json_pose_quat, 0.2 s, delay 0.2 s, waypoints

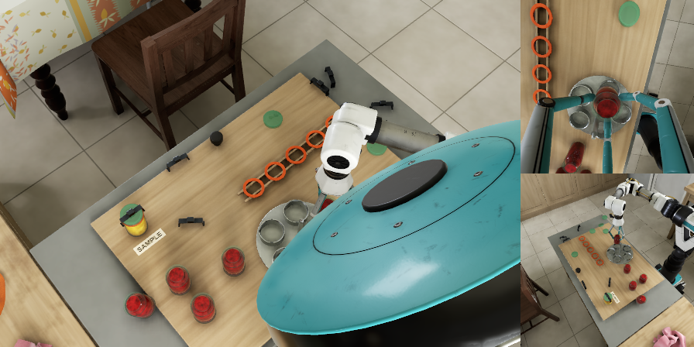R 394 -367 141, 0 0 -100, -93 37 0, 51, tips 0 -33 199, 28 16 199, -26 16 199. Base. Camera 36 170 1461, 36 -32 -88, -67 -75 0
{"arm": {"position": [0.394, -0.367, 0.141], "rotation": [0.003, -0.563, 0.827, 0.000], "gripper": 0.051, "thumb": [0.000, -0.033, 0.199], "index": [0.028, 0.016, 0.199], "middle": [-0.026, 0.016, 0.199]}, "base": [0.000, 0.000, 0.000]}

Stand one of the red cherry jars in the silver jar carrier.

{"arm": {"position": [0.389, -0.367, 0.117], "rotation": [0.000, -0.562, 0.827, 0.001], "gripper": 0.037, "thumb": [0.000, -0.005, 0.191], "index": [-0.006, -0.007, 0.185], "middle": [0.007, -0.007, 0.186]}, "base": [0.000, -0.001, 0.000]}
